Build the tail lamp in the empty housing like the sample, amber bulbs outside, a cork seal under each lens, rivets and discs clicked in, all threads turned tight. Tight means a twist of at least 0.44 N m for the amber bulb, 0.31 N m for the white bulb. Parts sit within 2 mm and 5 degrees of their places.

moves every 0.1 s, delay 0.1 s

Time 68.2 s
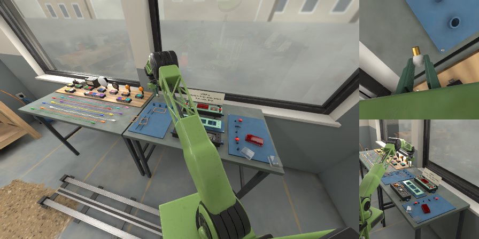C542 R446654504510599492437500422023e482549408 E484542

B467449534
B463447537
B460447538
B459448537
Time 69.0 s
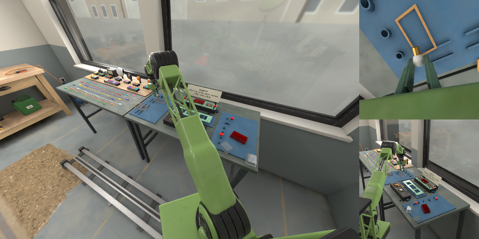C542 R446654504510599493437500422023e481549410 E484542

B475476520
B483483514
B491491507
hold
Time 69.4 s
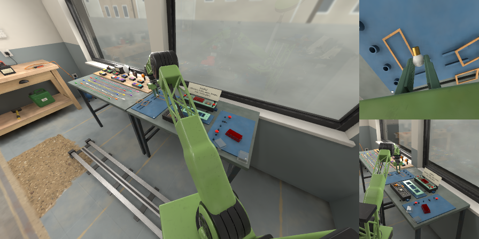C542 R446654504510599493437500422023e481549410 E484542

hold
hold
hold
hold
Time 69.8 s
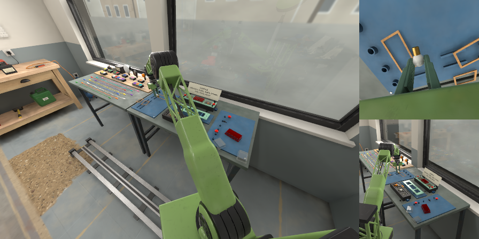C542 R446654504510599492437500422023e481549410 E484542

R508498487495492502500
R517495473489484505500
R526492461484478508500
R530492454481473511500
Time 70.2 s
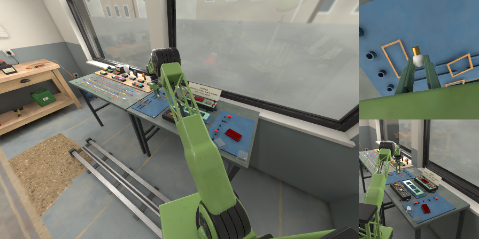C542 R452652495506598481454486412023e486543408 E484542

R531490450480472515500
R531488449481473518500
R532489449482473520500
R531489449483475522500
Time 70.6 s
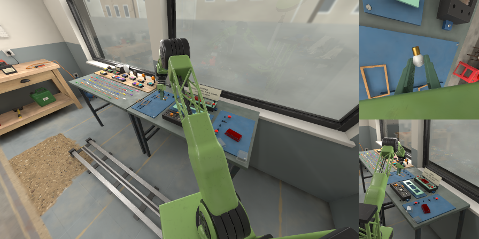C542 R465648473496590456500456410023e498534405 E484542

R531488450483476525500
R531487450484478529500
R531486450486480532500
R531485449487483534500
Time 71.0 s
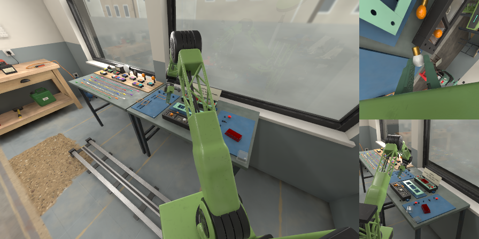C542 R476644454482575437542447426023e507529404 E484542

R531486450489486536500
R531486451490488538500
R531487451492492540500
R528494456494496538500
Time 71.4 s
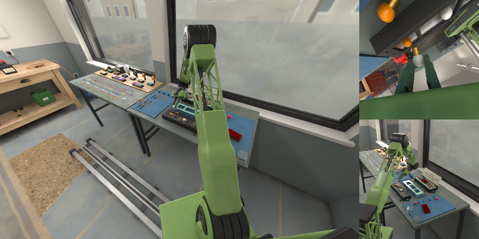C542 R491637430459546421580477445023e525523403 E484542

R521508468496498529500
R512523482498499517500
R506527493499500508500
R502521497
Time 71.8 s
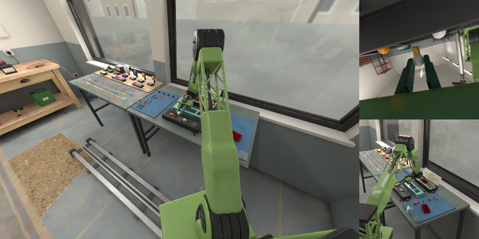C542 R497644421449529419585500447023e533530408 E484542

R500511499
R500504500
hold
hold
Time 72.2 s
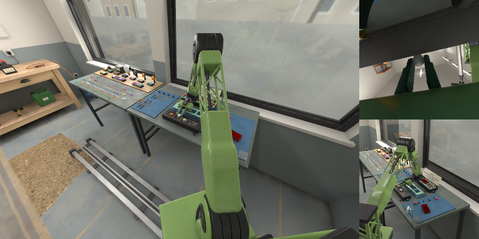C542 R497647421449529419585500447023e533531410 E484542

hold
hold
R499500501
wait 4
R500502500
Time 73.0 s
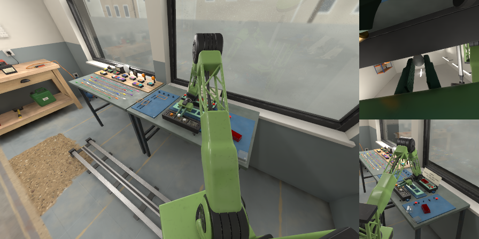C542 R497647421449529419585500447023e532531410 E484542

R500504499499500500500
R500506500
R500506500
R500505500
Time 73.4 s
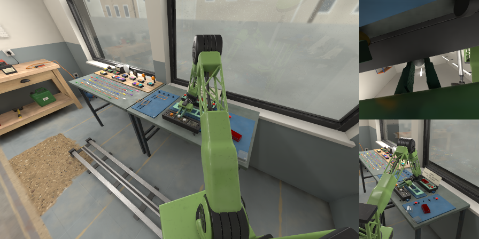C542 R497649421449528419585500447023e532533411 E484542

R500504500
R500504500
hold
hold
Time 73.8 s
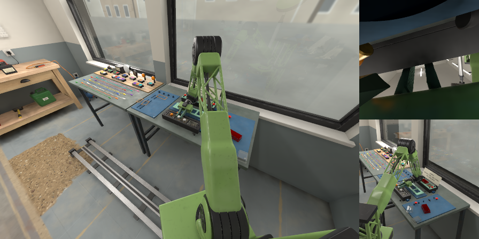C542 R497651421449528419585500447023e532534412 E484542

R500499501500500501510
R500500501500500501507
R500500500500500500500
hold
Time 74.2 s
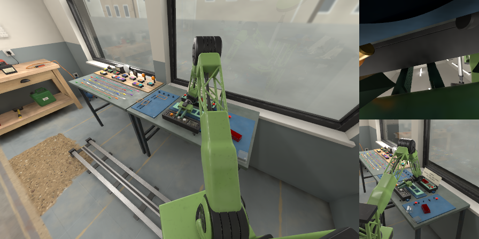C542 R497651421449528419585500447030e532534412 E484542

hold
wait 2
R500491500
R500479501
R500475505509500496500
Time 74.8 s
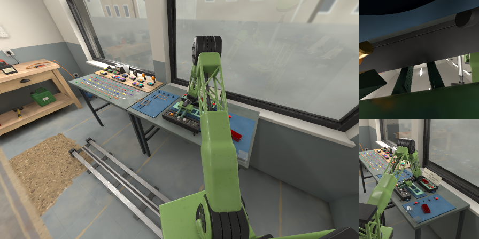C542 R497648421449528419585500447030e532531409 E484542

R500480511520501490500
R500490516528501486500
R501504521533501484500
R502512524534500484519
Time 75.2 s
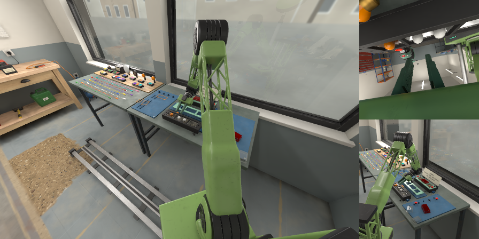C542 R497642426455559433584504446030e530513394 E484542

R502512524534499485500
R502514526533499486500
R502513525532499487500
R502512526532498489500
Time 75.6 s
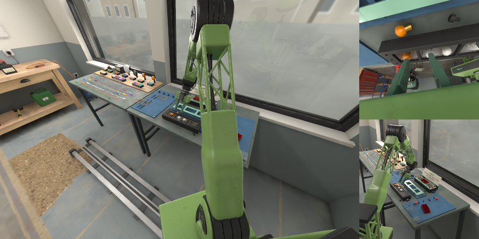C542 R498647437471591470586511451049e525501380 E484542

R502512526530497490500
R502513518522498492500
R500515509512499496500
R500511504505500498500
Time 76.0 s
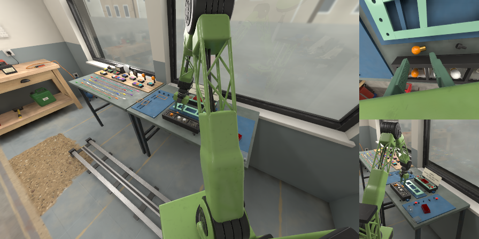C542 R498652446484599505590517459049e521498375 E484542

R500505501
hold
hold
hold
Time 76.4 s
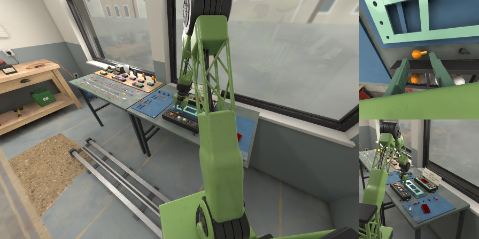C542 R498654446485599507590517459049e520498375 E484542

hold
R499506501
R498512501
R498516501
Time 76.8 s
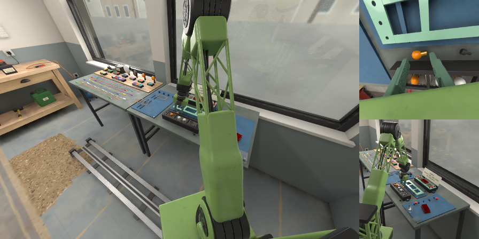C542 R498656447485599507590517459049e520499376 E484542

R498515501
R498513501
R498510501
R499505500
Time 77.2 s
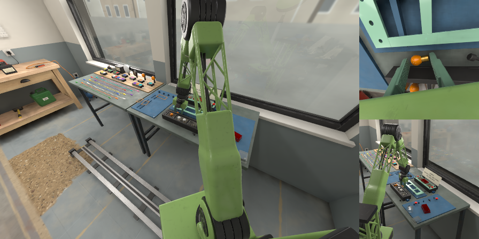C542 R497662447485599507590517459049e518503381 E484542

hold
hold
R500500500500500500485
hold
hold
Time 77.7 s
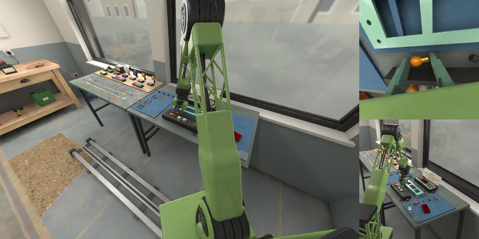C542 R497663447485599507590517459043e518503381 E484542

hold
hold
hold
R500500500500500500490
hold
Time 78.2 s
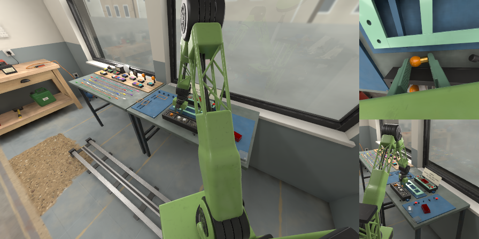C542 R497663447485599507590517459040e518503381 E484542

hold
hold
hold
R500489500
R500476500
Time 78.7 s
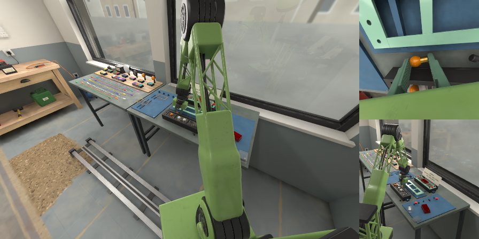C542 R497663447485599507590517459040e518503381 E484542

R500465500
R499462501
R492460501
R482464502499501500500
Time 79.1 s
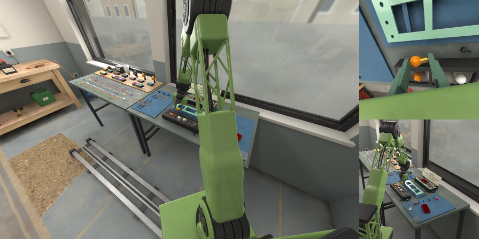C542 R497650447485599507590517459040e520496373 E484542

R467481504499502500500
R454499506499503499500
R446514507500504499500
R445522507500504500500
